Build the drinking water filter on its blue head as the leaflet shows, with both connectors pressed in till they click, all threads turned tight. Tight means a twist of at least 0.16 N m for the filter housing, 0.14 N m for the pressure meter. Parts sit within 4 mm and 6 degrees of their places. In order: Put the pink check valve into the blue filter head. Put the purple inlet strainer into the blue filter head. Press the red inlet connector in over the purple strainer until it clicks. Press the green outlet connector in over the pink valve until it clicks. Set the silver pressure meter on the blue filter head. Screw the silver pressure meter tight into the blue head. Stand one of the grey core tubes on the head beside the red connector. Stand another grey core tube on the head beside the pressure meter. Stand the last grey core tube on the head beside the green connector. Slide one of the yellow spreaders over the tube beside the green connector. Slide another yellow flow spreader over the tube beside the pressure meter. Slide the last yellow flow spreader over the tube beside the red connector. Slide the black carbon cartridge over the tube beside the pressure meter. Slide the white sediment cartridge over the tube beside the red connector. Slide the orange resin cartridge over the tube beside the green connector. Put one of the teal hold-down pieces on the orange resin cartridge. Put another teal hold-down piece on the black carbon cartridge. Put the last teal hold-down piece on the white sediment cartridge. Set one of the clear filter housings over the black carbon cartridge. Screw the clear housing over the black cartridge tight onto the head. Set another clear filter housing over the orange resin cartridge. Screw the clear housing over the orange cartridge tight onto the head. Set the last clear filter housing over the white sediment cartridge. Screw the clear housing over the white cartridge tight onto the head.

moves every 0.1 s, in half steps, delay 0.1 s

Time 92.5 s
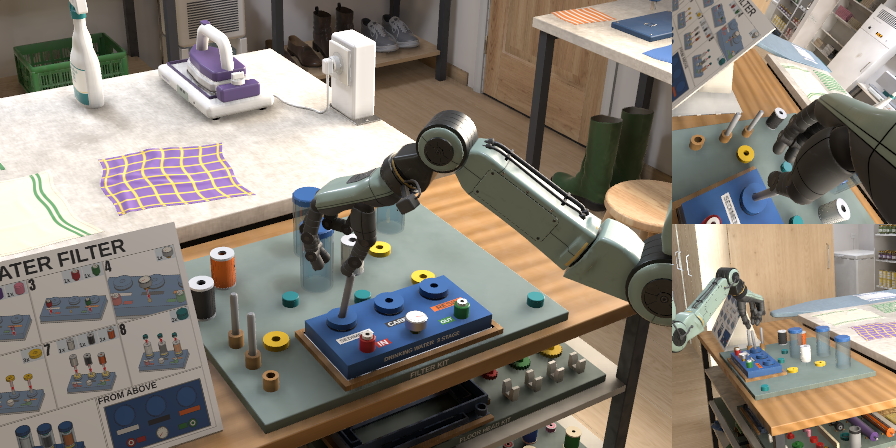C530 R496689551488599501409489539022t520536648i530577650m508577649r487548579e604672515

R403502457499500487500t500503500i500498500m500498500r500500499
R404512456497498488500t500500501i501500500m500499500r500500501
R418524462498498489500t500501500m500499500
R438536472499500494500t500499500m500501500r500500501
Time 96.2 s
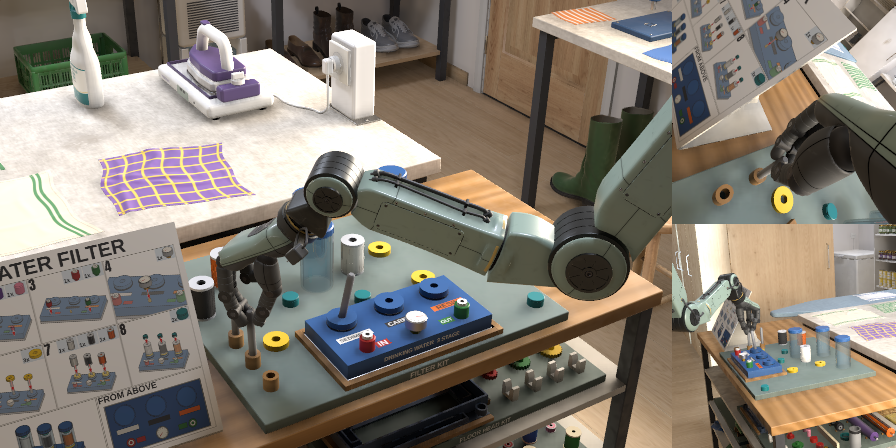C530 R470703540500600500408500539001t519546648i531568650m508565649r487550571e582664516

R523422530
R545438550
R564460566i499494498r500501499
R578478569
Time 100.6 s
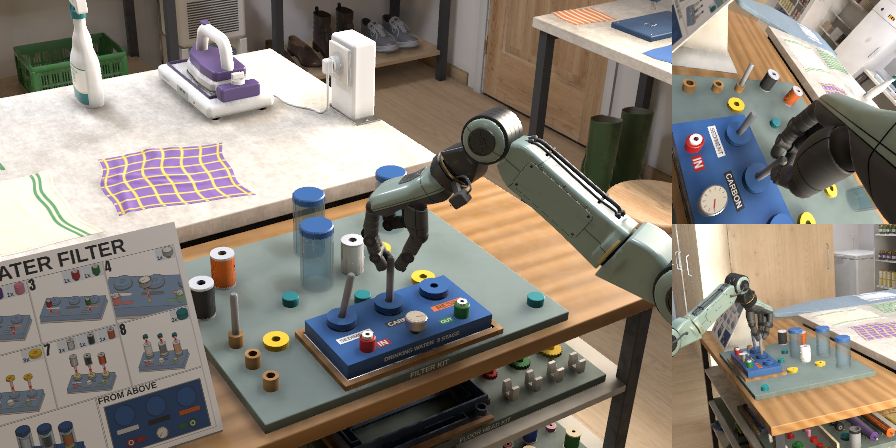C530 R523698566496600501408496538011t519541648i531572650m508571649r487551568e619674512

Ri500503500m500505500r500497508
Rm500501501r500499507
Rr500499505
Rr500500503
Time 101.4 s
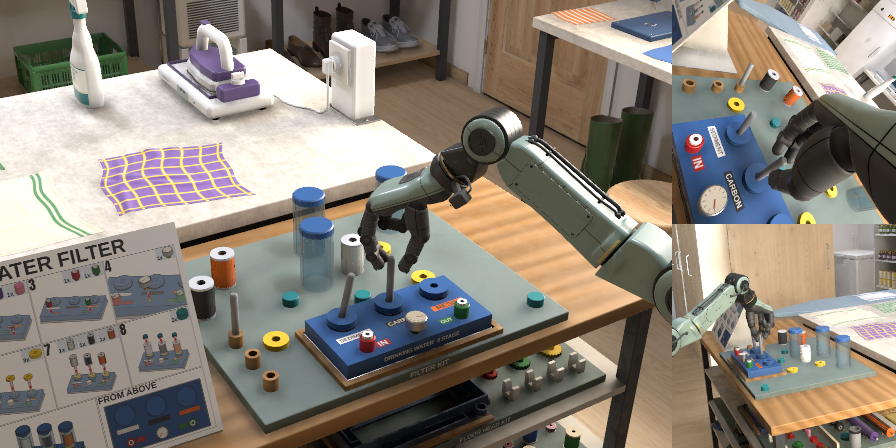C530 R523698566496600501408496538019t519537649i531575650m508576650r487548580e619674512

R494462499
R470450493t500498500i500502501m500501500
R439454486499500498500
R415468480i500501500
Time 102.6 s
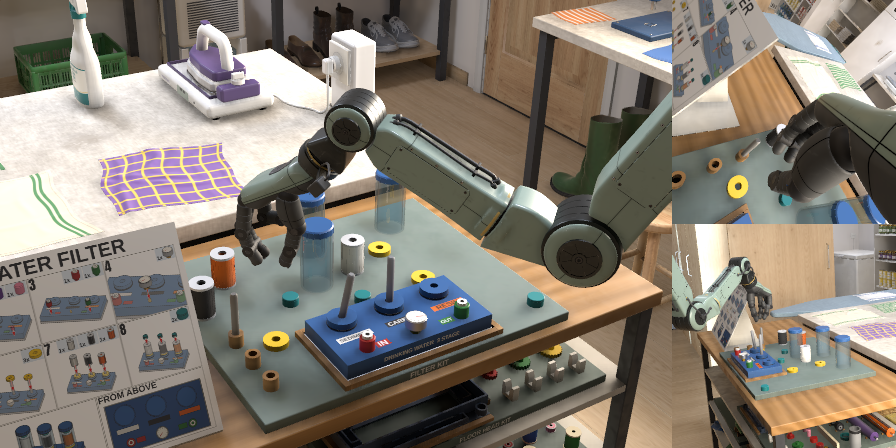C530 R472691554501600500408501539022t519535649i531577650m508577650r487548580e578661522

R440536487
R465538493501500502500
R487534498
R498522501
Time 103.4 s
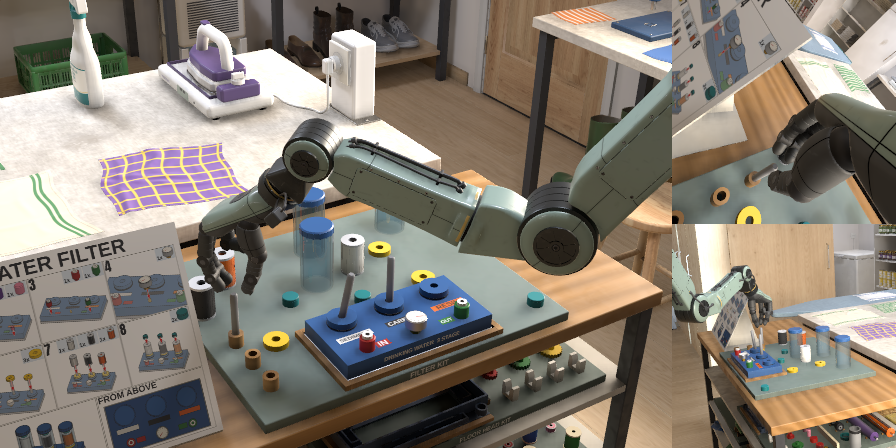C530 R463699552500600500408500539022t519535649i531577650m508577650r487548580e574659522

R499512503
R499526503t500502500i500499500m500499500
R499530503t501503499
R498526501t501507498i499497499m500497499r500500498
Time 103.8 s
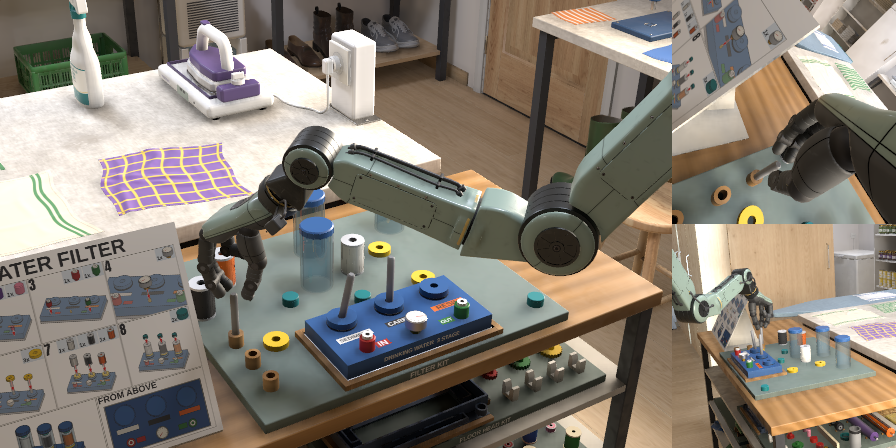C530 R462704553500600500408500539020t519537649i531576650m508576650r487548580e574659522

R500518500t500503500i500498500m500498500r500500501
R502510499t500502501i500496500m500495500r500500501
R500506500t500501501r500500501
R500502500t500501500i500499500m500498500
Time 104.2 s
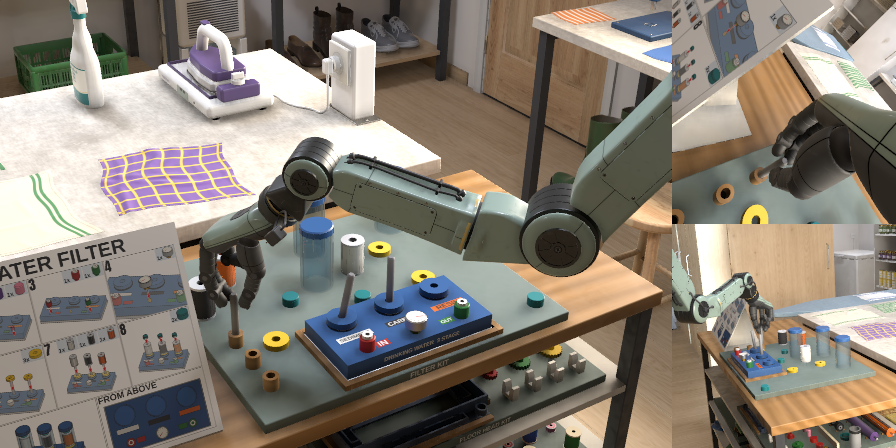C530 R462707553500600500408500539012t520541649i531572650m508571650r487548580e574659522

Rm500499500
Rt500503500i500497500m500497500
Rt500504500i500495500m500495500
Rt500505500i500495500m500495500
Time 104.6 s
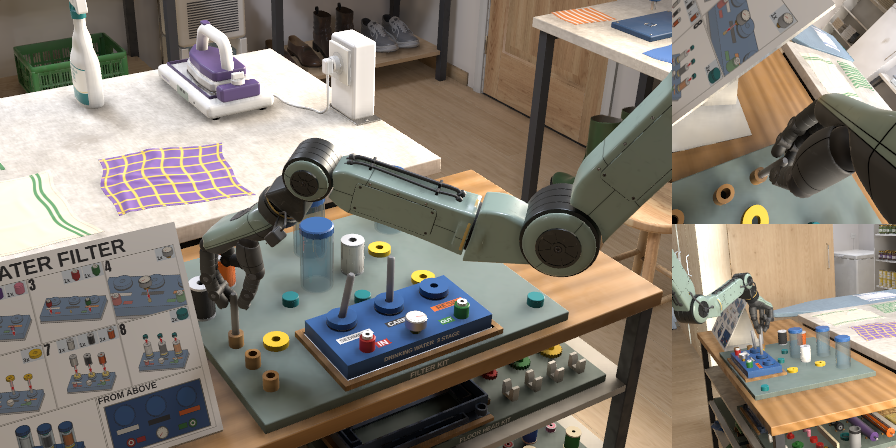C530 R462707553500600500408500539007t520543649i531569650m508568650r487548580e574659522

Rt500505500i500495500m500494500
Rt500502499i499499499m500499499
Rt500505498i499498499m499498498r500500498
Rt501509496i499496498m499497497r500500496
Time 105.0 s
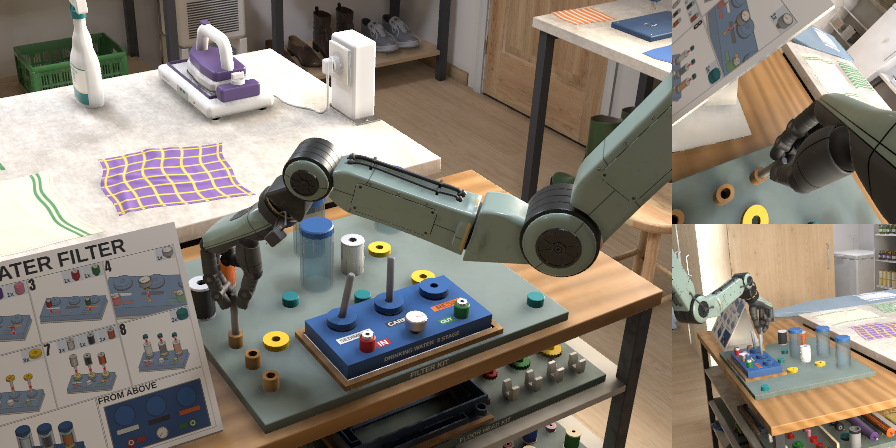C530 R462707553500600500408500539003t520545649i531568650m508565650r487548579e574659522

Rt501510496
Rt501509497i499494498m500497499r500500496
Rr500500497
Rt501505499i498495498m500499500r500500497
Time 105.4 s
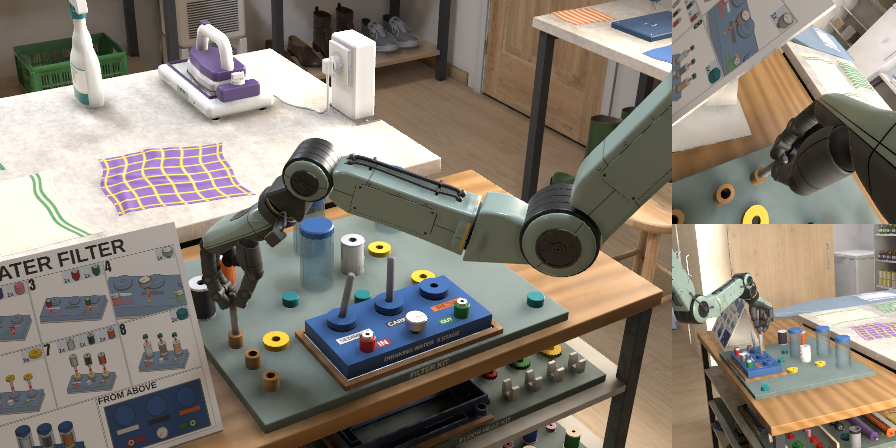C530 R462707553500600500408500539000t520547648i531568650m508564649r487548574e574659522

Rt501504499r500501497
Ri499496499r500501497
R500492500m501500500r500501497
R500472500r500501497
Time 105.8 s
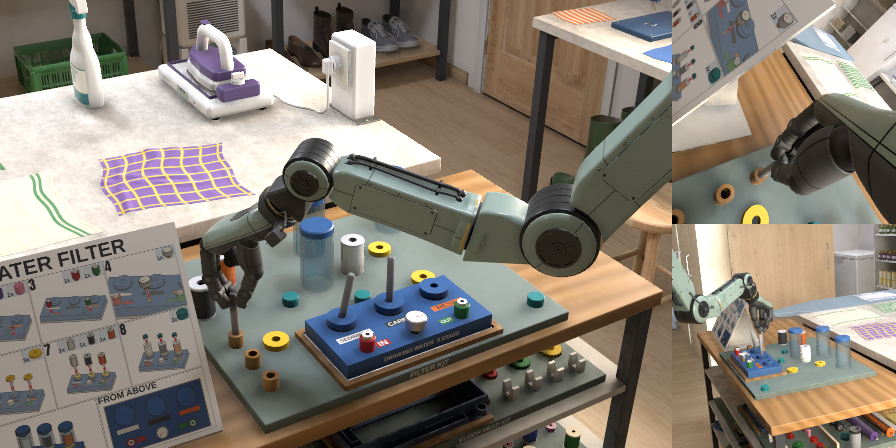C530 R462706553500600500408500539001t520546648i531568650m508564649r487549571e574659522

R504448502
R515428512
R531424523t501507498i499494498m499499500r500502499
R556442538t501508498
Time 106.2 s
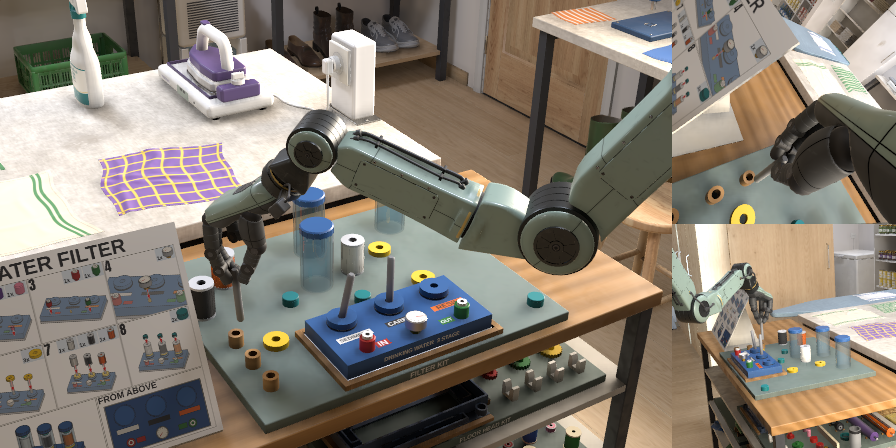C530 R466692555499600501408499539001t520546648i531568650m508564649r487551568e575659523

R580466549i498494498
R592482554m500498499
R594490550t501508498i498493498m500497499
R598496545499500498500
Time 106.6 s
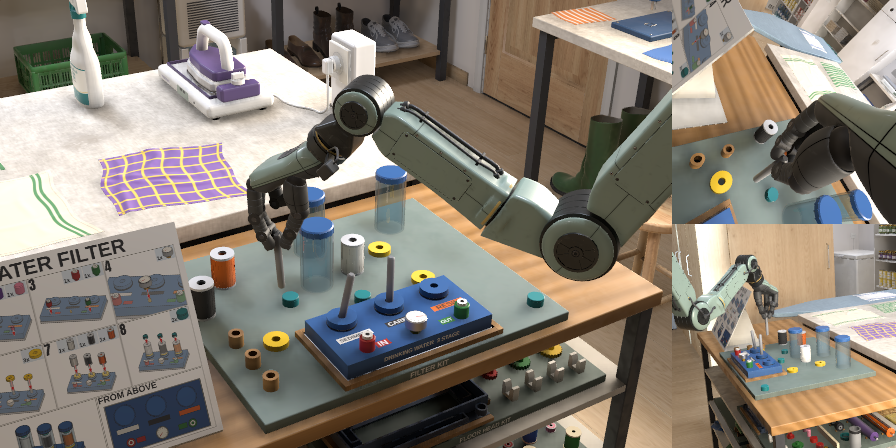C530 R484686566499600500408499539000t519547648i531568650m508564649r487552568e586664526

R600500540
R601502534
R603502530
R606502526
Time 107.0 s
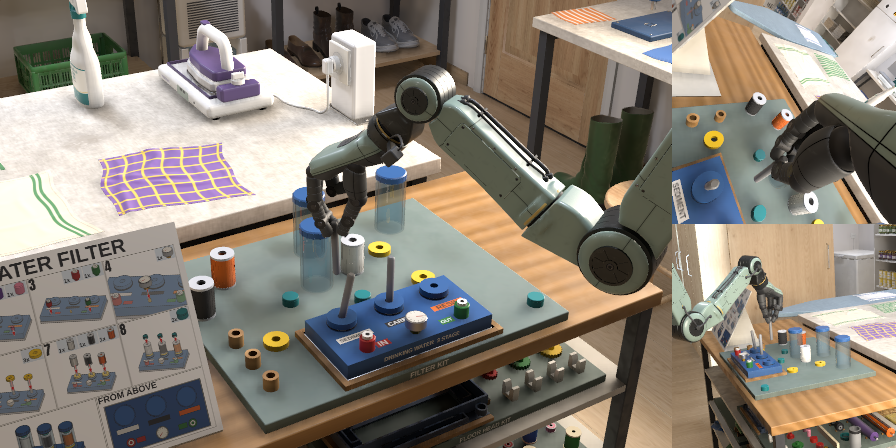C530 R507686574499600500408499539000t519547648i531567650m508564649r487552568e600670525

R606502519
R602502512
R597502508
R585502504
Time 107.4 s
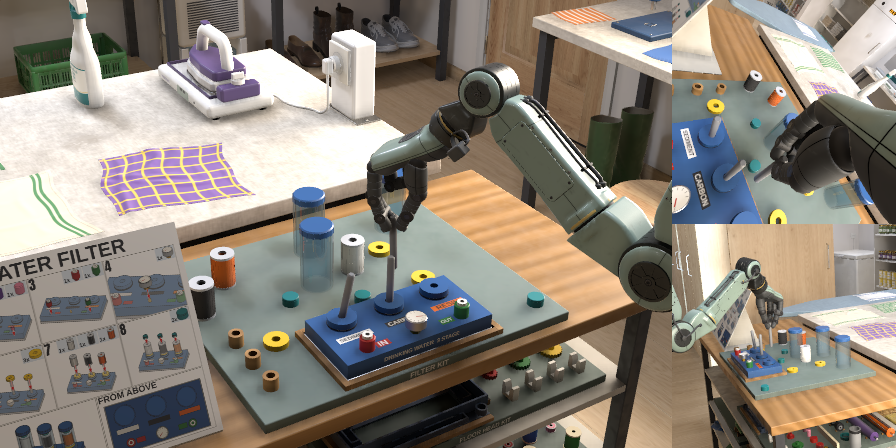C530 R529686577499600500408499539000t519547648i531567650m508564649r487552568e613673520

R569504502
R549504500
R531504500
R513502499
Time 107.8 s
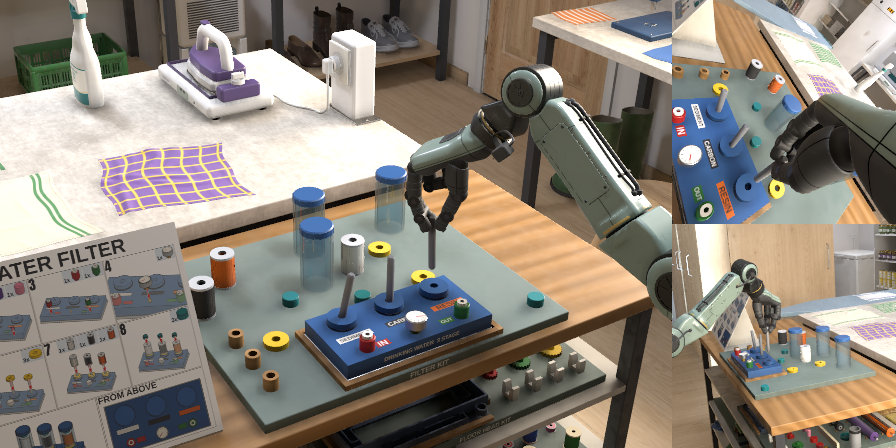C530 R540687577499600500408499539000t519547648i531567650m508564649r487552568e619674515

hold
hold
R503516501499500506500
R507530500497500511500
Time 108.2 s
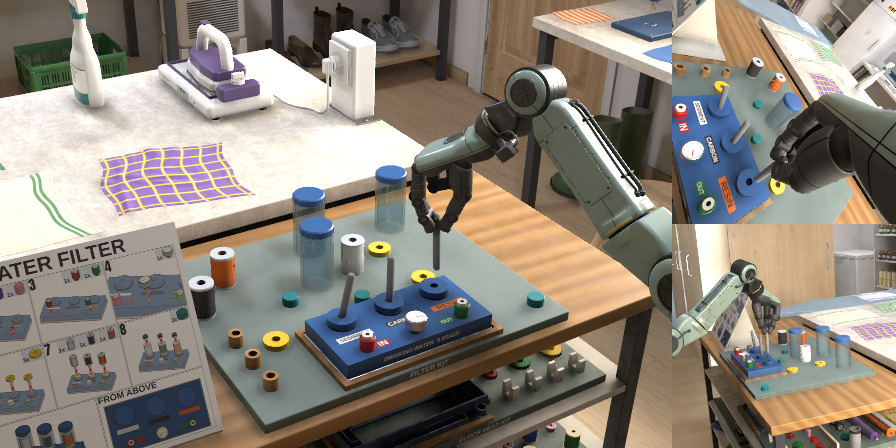C530 R541688577498600500408498539000t519547648i531567650m508564649r487552568e621674514

R507532500499500510500
R503524501t502509497i498492497m500499499
R500514500
hold
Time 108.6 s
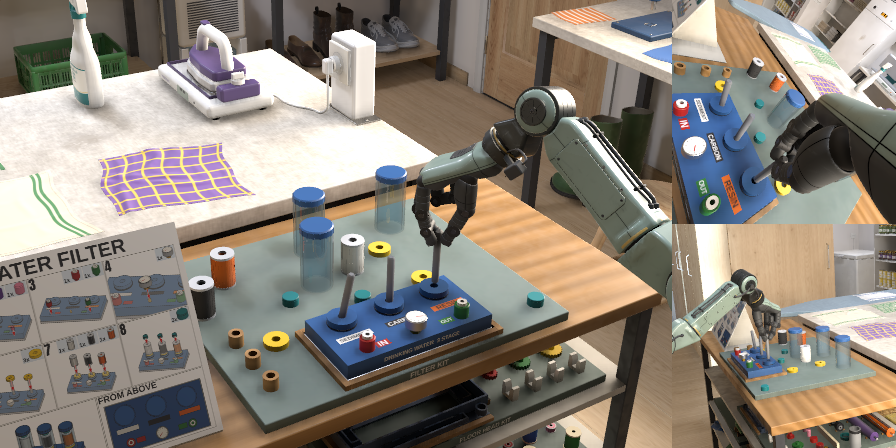C530 R542694577494600499408495539000t519547648i531567650m508564649r487552568e624675510

hold
Rt502505498i499494497m500500501
R502500499i499494498
R501504497
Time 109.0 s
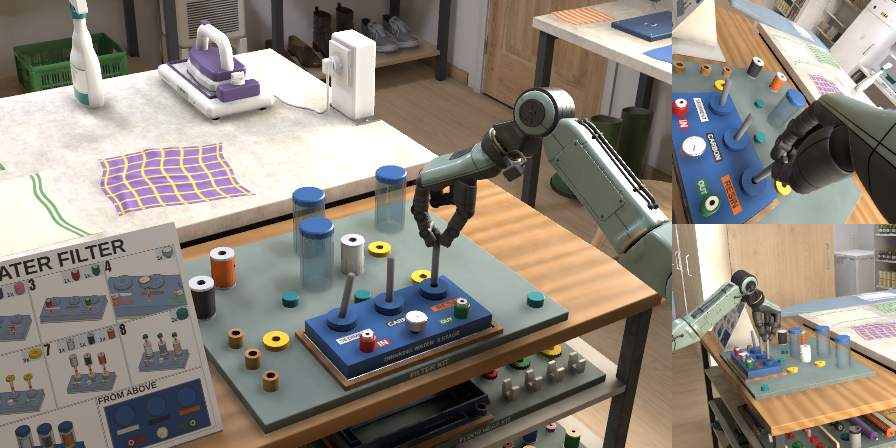C530 R542694577494600499408495539000t519546648i531567650m508564650r487552568e624675510

R499506498
R499510498
R500512500
R502516499
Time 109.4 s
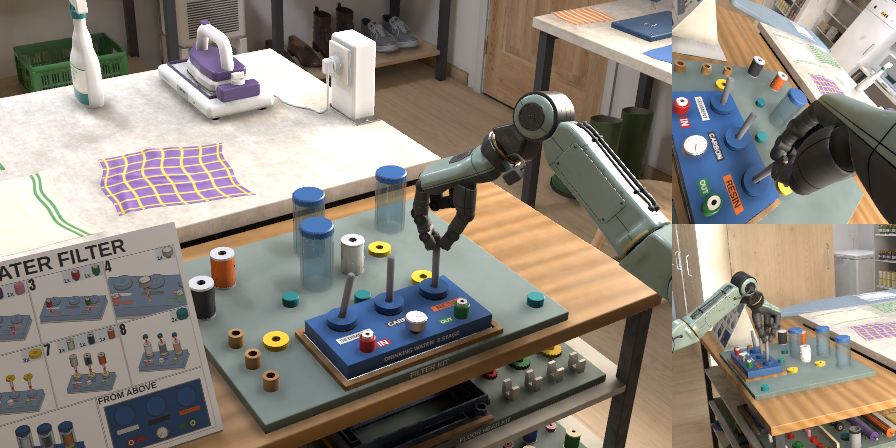C530 R541695577494600500408494539000t519546648i531567650m508564650r487552568e625675510

R502522499t502507498m500499499
R500518500t502507498i498493497m500498499
R500512500t502508498
Rt501509497i499496498m500496498
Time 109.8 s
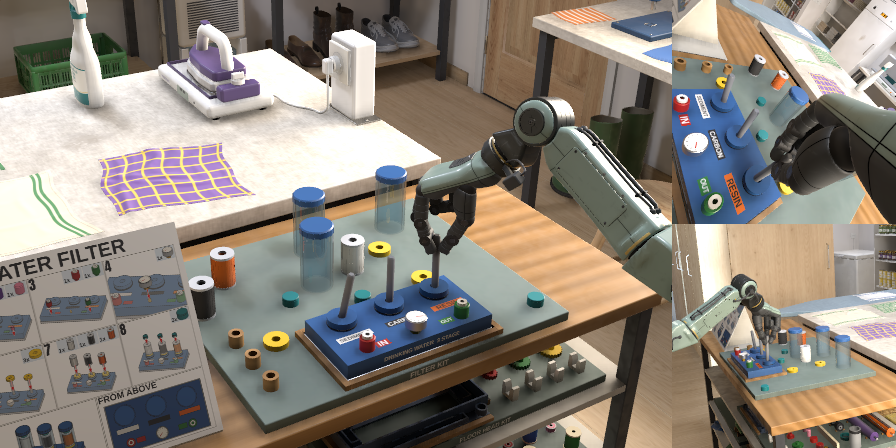C530 R541697577493600500408494539000t520547648i531566649m508564649r487552568e625675509

Rt501509498
R502508499
R500502500
R498498504
R497498507
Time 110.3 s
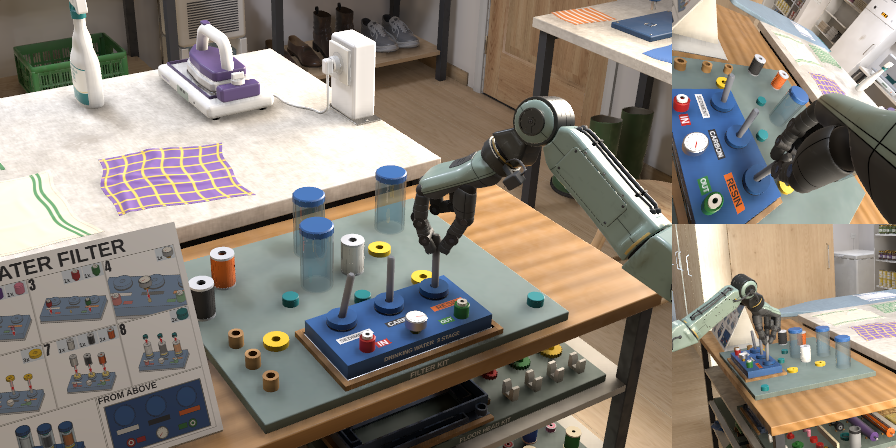C530 R541697578494600499408495539000t520548648i531567650m508564649r487552568e625675509

R500498507
R500500504
hold
hold
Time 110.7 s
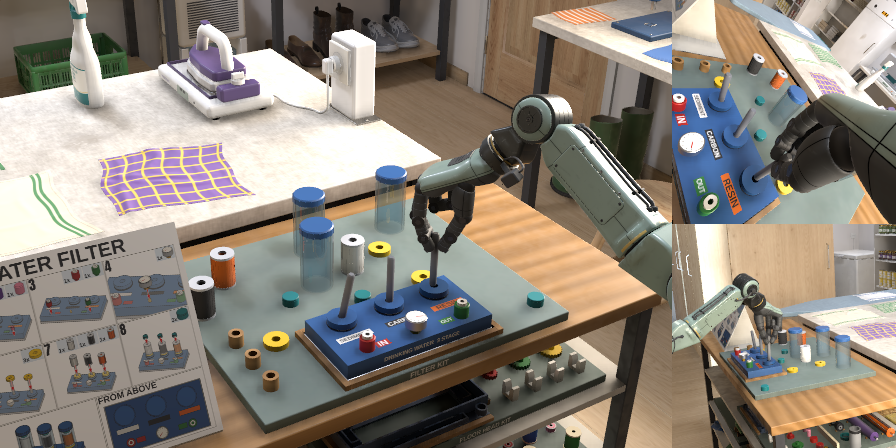C530 R541697579494600499408495539000t520548648i531567650m508564649r487552568e624675510

R502498499
R503500498
R503502498
R502506499
R499508498502500499500
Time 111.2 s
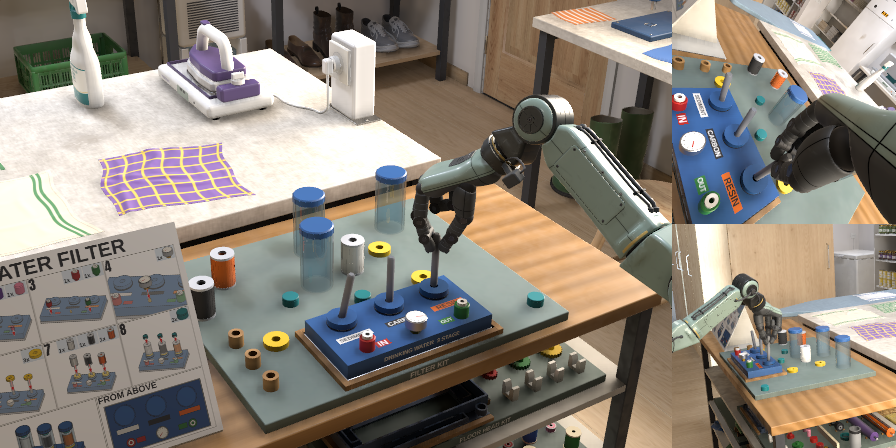C530 R542697578494600499408495539000t520548648i531567650m508564649r487552568e625675510

R500510496506500499500
R500512493509502499500
R499512491509500499500
hold
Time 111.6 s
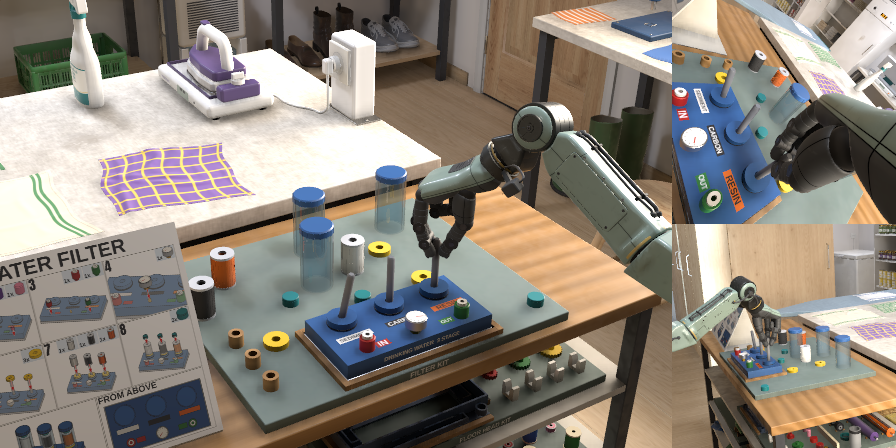C530 R542699577495600504408494539000t520548648i531567650m508564649r487552568e627675507

R501502497503500501500
hold
hold
Rt500508497i499495499
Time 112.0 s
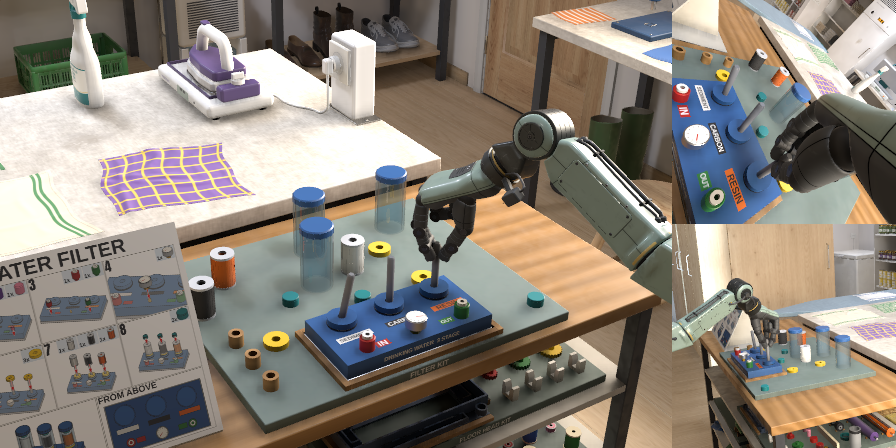C530 R542700577495600506408493539000t520548648i531567650m508564649r487552568e628675506

Rt500503498i499498499m500500499r500499502
Rt499494500i499504500m500507500r500499506
Rt499489501i500508500m501512501r500496509
Rt499488501i500508500m501512501r500497508
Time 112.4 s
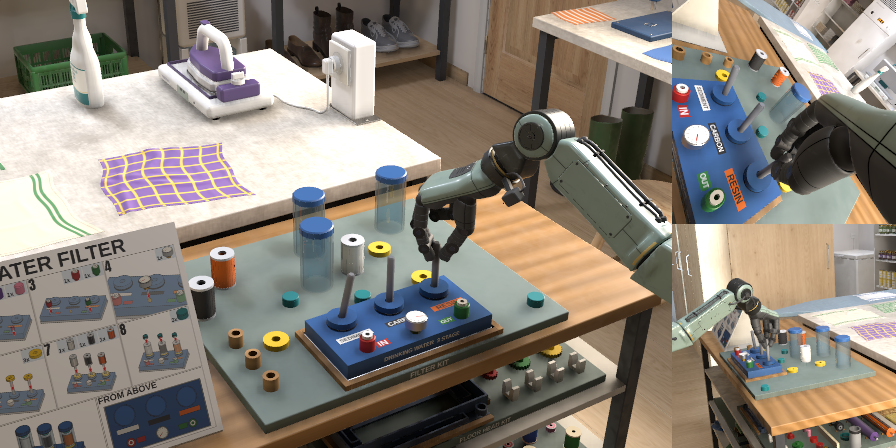C530 R542700577495600506408493539005t520545648i531570650m508568649r487551572e628675506

Rt500493500r500499506
Rm500502500r500500503
hold
Rm500499500
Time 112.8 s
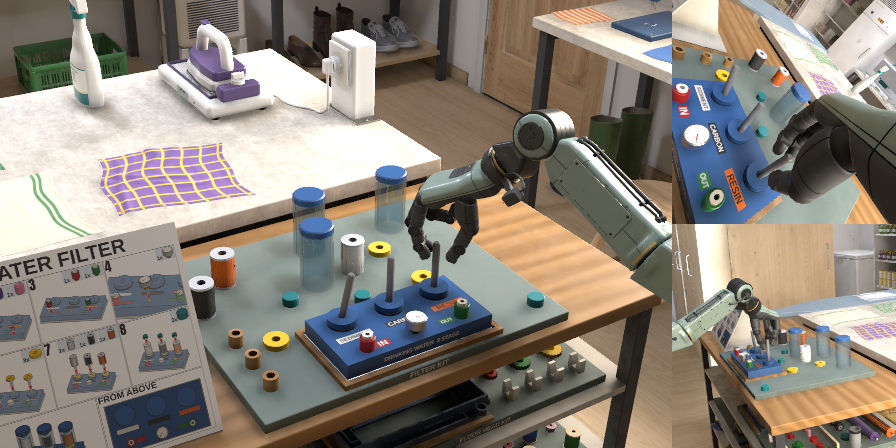C530 R542700577495600506408493539022t519536648i531577650m508578650r487548579e628675506

hold
hold
R500478500
R499456503500498500500t500497500i500502500m500503500
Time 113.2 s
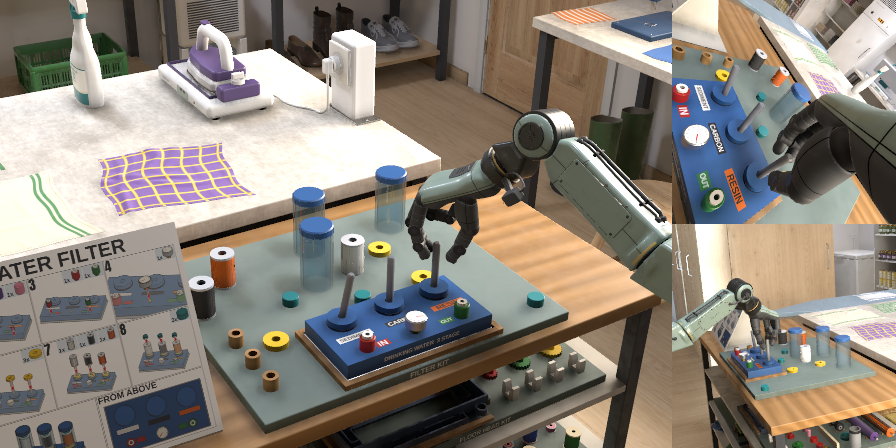C530 R542699577495600506408493539022t519536648i531577650m508577650r487548580e627675506

R495452519499484498500t500494500i500506500m500506500
R493462537497468495500t500491500i500509500m500509500
R491482555496454493500t500490500i500510500m500510500
R491502562496446493500
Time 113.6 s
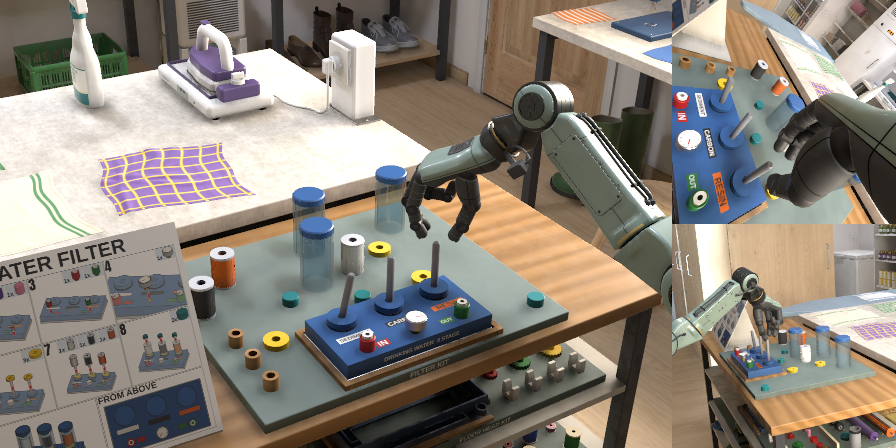C530 R541690582496600504403495523037t519528648i531584650m508584650r487548580e618674519

R492524564497446495500
R492542559497450495500
R493564546497458495500
R495580534498468497500
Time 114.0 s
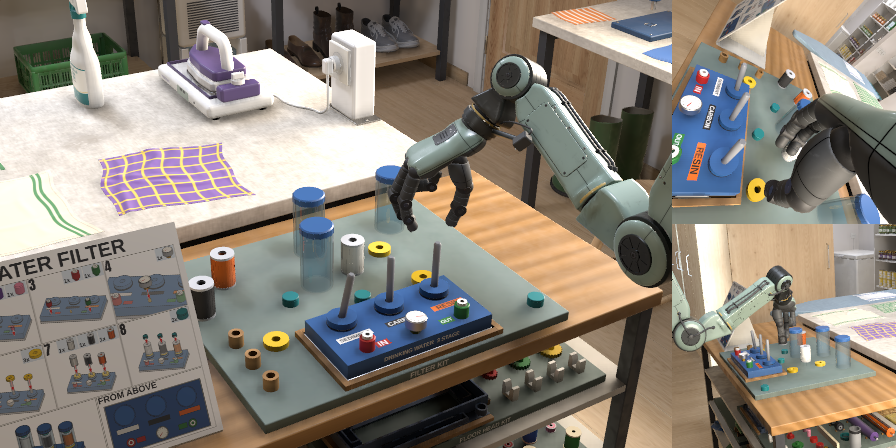C530 R539697595499600501401500483047t519523648i531589650m509590650r487548580e609669537

R496582521500482500500
R498570508501492502500
R500552500
R502536499
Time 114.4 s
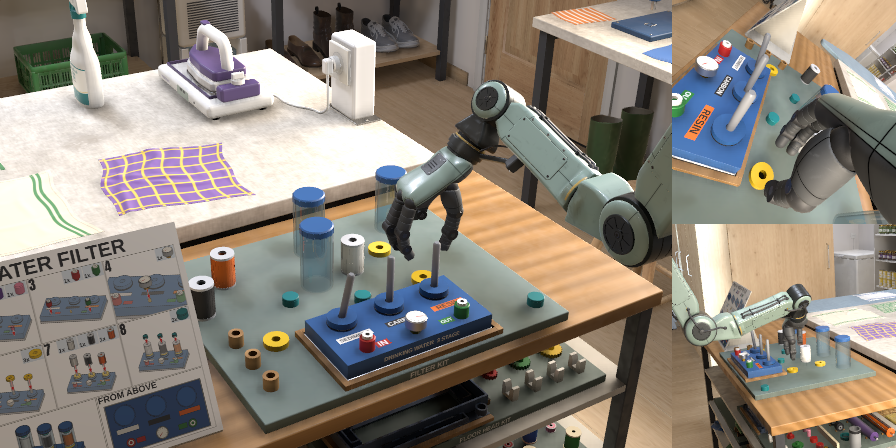C530 R538714599500600499405500470047t519523648i531589650m509590650r487548580e608668540

R502520499
hold
hold
hold
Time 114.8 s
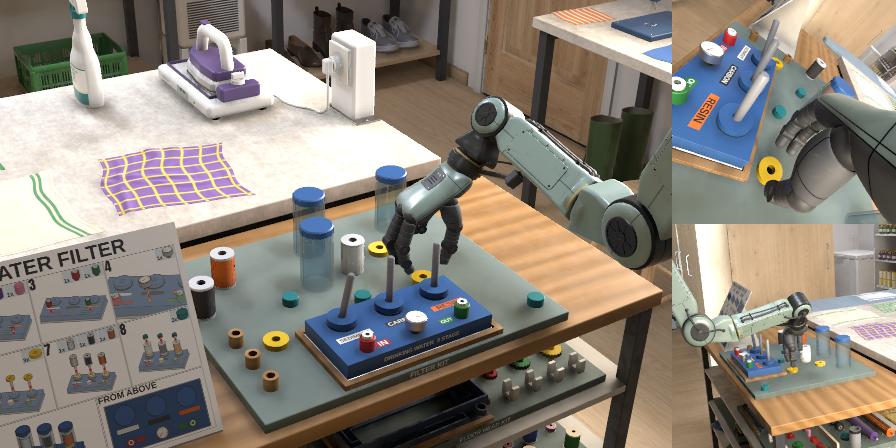C530 R539718599500600500404500471047t519523648i531589650m509590650r487548580e609668539

R498514501
R498528501t500501500i500499500m500499500
R497530499t500504500m500498499
R500524500t500501500m500498500
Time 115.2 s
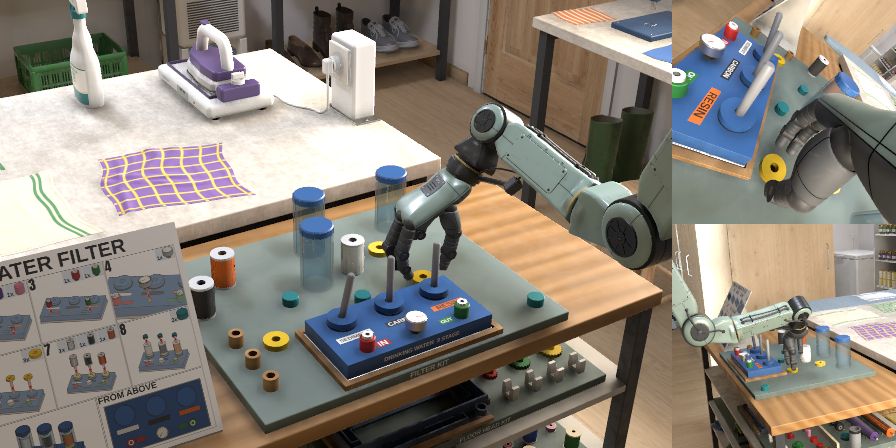C530 R538722599500600500404500471045t519524648i531589650m508589650r487548580e609668539

R500514500m500499500
R500508500t500503500i500498500m500498500r500500499
Rt500500501i500499500m500499500r500500501
Rt500501500r500500501
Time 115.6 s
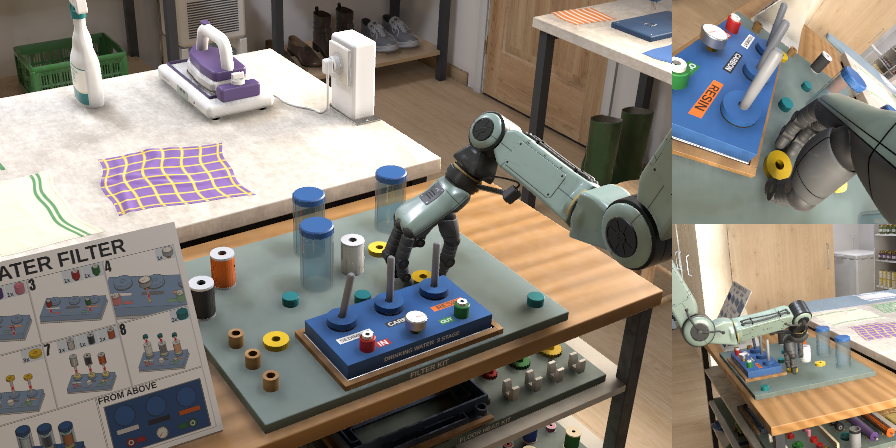C530 R538725599500600500404500471042t519526649i531587650m508587650r487548580e609668539

Rt500505500i500498500m500497500r500500499
Rt501508499i499496500m500495499r500500496
Rt501510499i499495500m500495499
Rt501509498i500495499m500495499r500500496
Rt500506498r500500497
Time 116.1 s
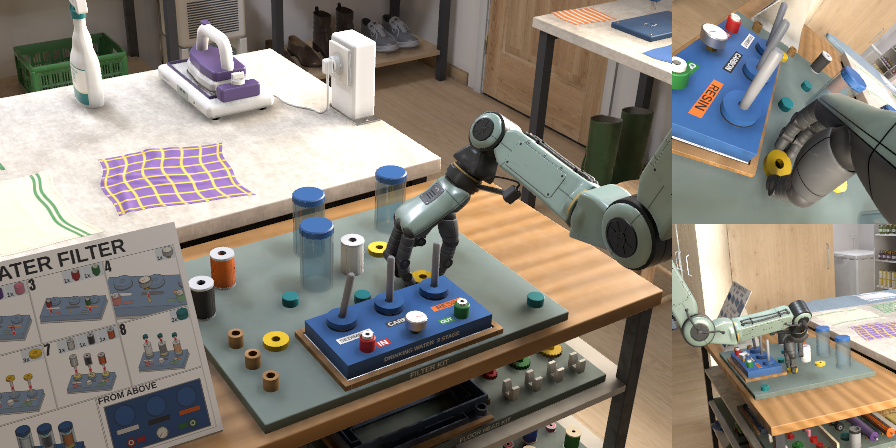C530 R538725599500600500404500471034t520531648i530584650m508583649r487548576e609668539

Rt500505499r500500497
Rr500500497
Rm500498500r500501497
Rr500501497
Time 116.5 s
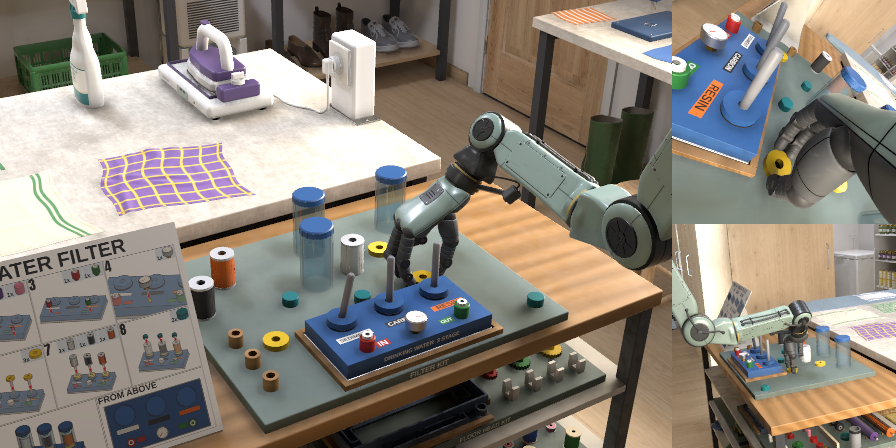C530 R538725599500600500404500471033t520531648i531583649m508582649r487548572e609668539

hold
Ri499497500r500501498
hold
hold
Rt501506499m500497499r500501499
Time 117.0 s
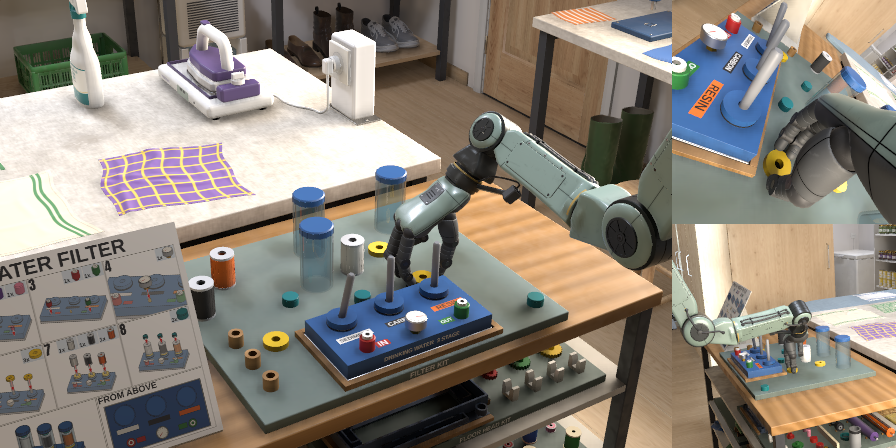C530 R538725599500600500404500471033t520531648i530583650m508582649r487551568e609668539

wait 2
R500476500
R500446500
R501420497
R502404492499500498500t500507499i500496499
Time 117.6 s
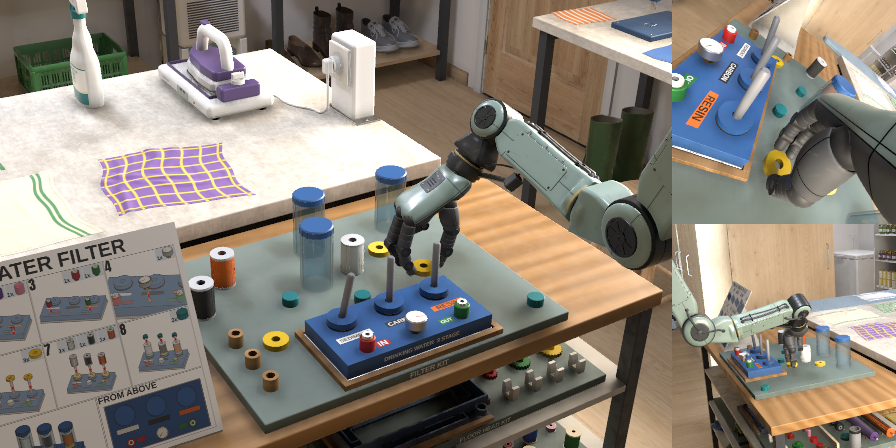C530 R538714599500600500404500471033t520531648i530583650m508582649r487551568e609668539

R501396483t500508499i500495499m499496499r500501499
R501396471t501509498
R505410450
R508430434t501510498i499494499m500496499
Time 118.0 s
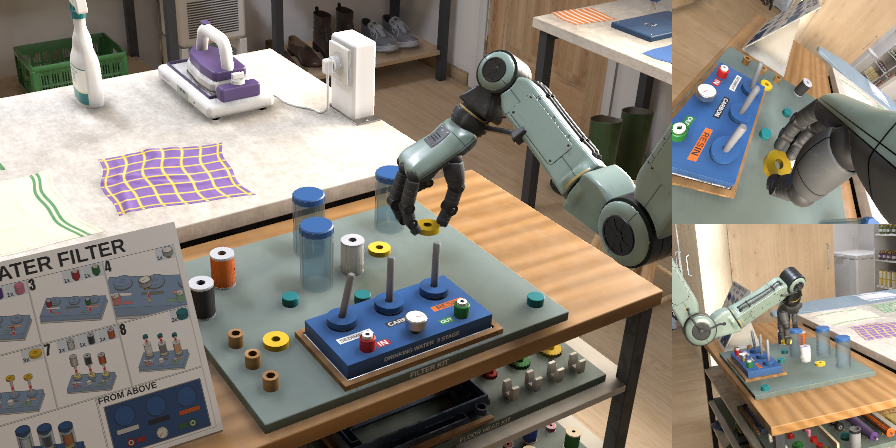C530 R539692593500600500404500471032t519532648i531583650m508581649r487552567e608668538

R509460426t501509498
R508488429
R506512452
R502522477
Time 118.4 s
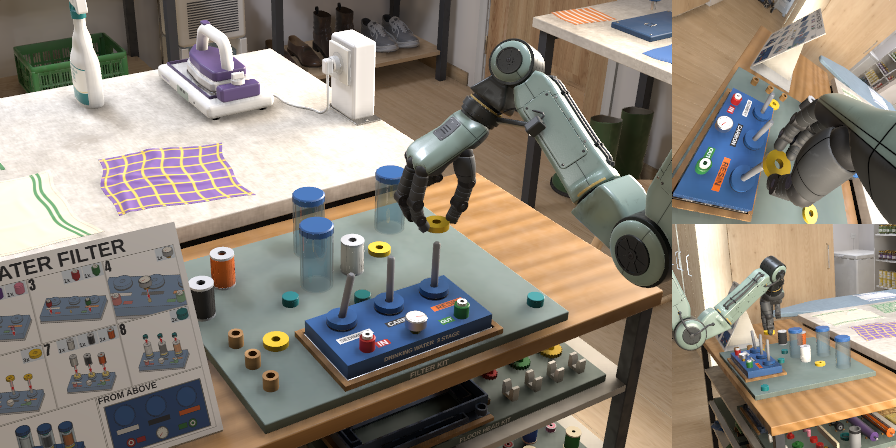C530 R541688578500600500404500471031t519532648i531583650m508581649r487552567e611671530

R501518494t501508499i499495499
Rt501506499i499496499m500498499
hold
hold
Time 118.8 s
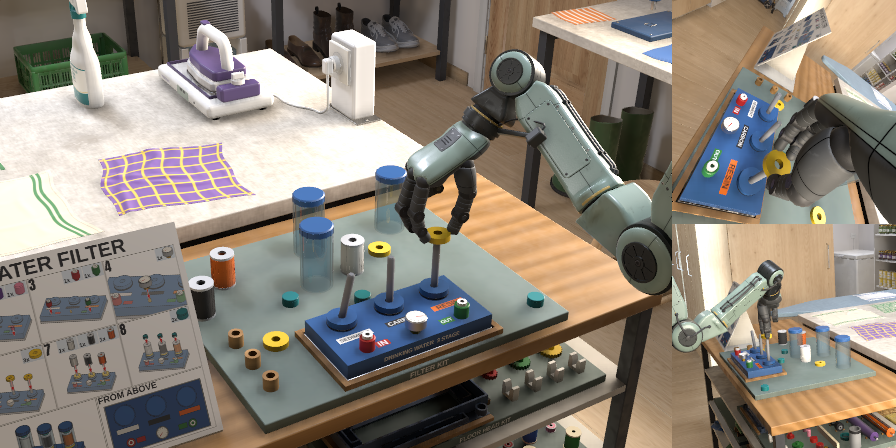C530 R541690578500600500404500471032t519531649i531583650m508581649r487552567e612671529

R499506498503500501500r500500501
R497512499506500501500
R498518501
R500524500
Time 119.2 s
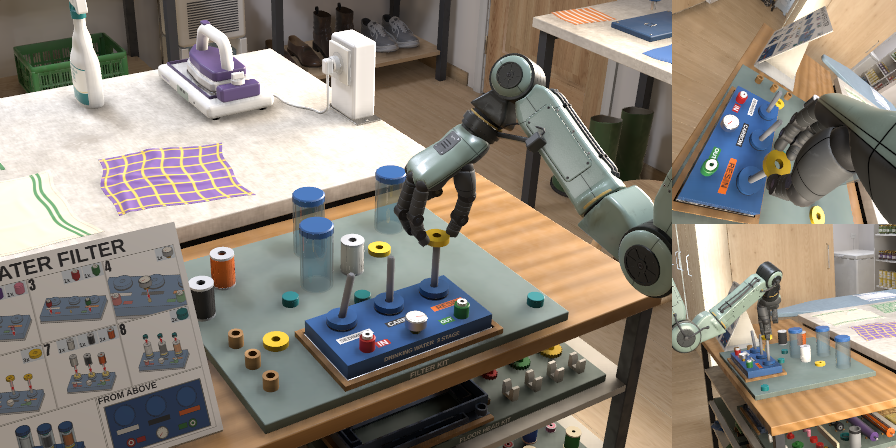C530 R540692578500600502404501471032t519531649i531583650m508581649r487552568e613672527

R500534500
R500542500
R500548500
R502552499
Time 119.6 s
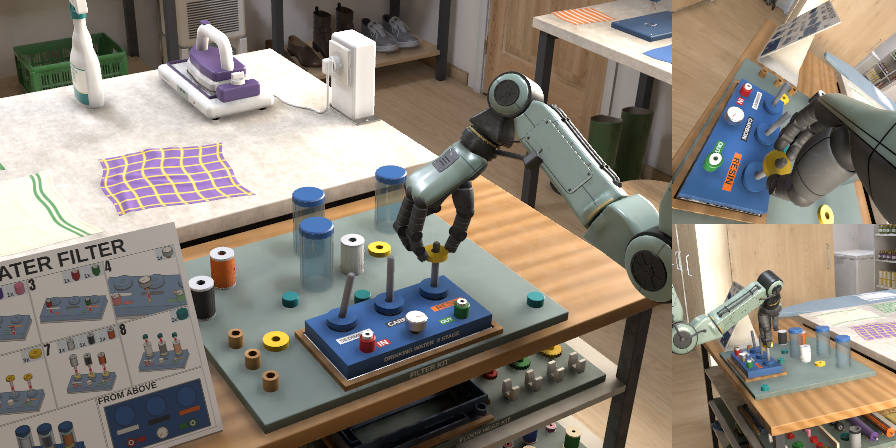C530 R540701578500600502404500471032t519531649i531583650m508581649r487552568e614673524

R502550499
R500544500
R500532500
R500522500
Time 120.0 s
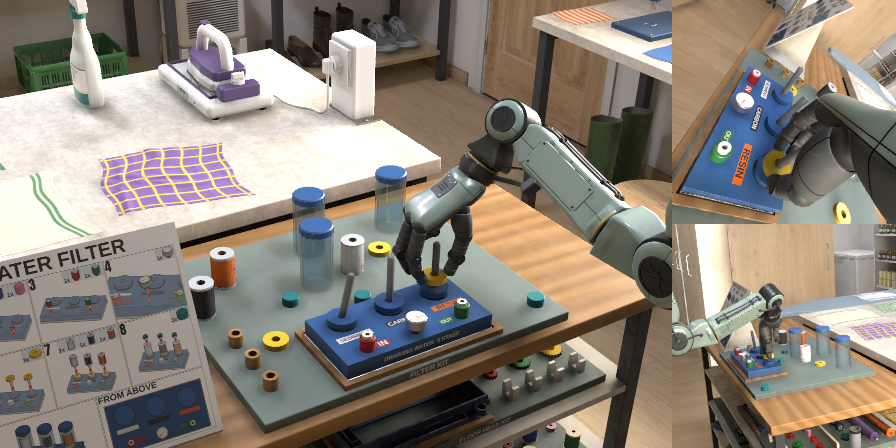C530 R540711578500600502404501471032t519531649i531583650m508581649r487552568e616673522

R500510500
hold
hold
Rt500503500i500498500m500499500
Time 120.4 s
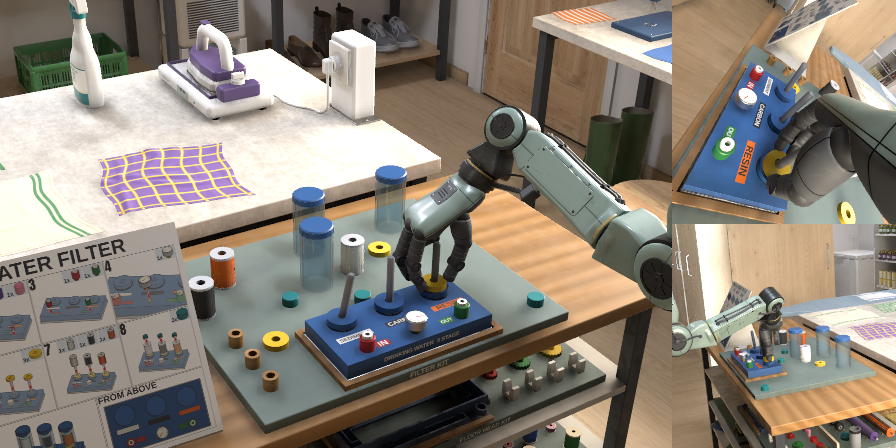C530 R540712578500600502404500471032t519531649i531583650m508581649r487552568e616673522

R500500500t500499500i500499500m500499500
Ri500501500m500501500
hold
Rt500499500i500502500m500502500
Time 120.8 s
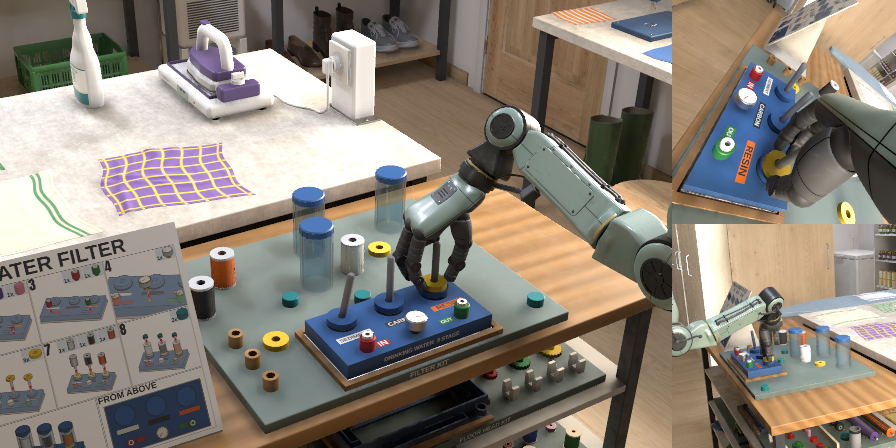C530 R540712578500600502404500471035t519530649i531584650m508582649r487552568e616673522

Rm500502500
Rt500495500i500505500m500505500
Rt500495500i500504500m500505500r500498505
Ri500502500r500497508
Rr500497508
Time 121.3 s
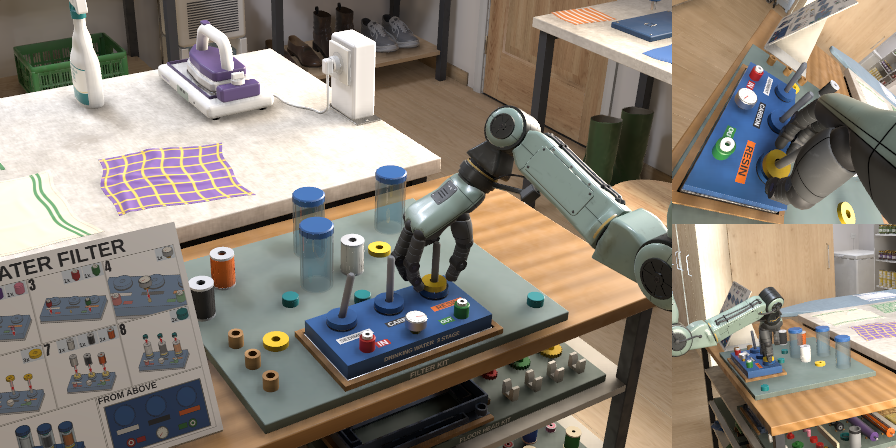C530 R540712578500600502404500471044t519525649i531589650m508587649r487550571e616673522

R498490504t500498500i500501500m500502501r500499506
R494474513500502500500i500501500
R486468534500508500500r500500502
R474474561500514500500
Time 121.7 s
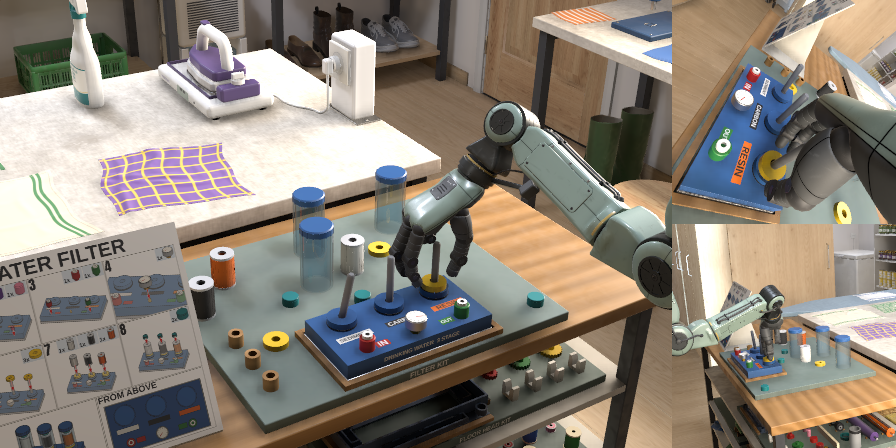C530 R539709580500600502404500472047t519523649i531589650m508589650r487549579e614672525

R464484583498518501500r500500501
R461492592497520499500
R459496593500520500500
R459500593500520500500
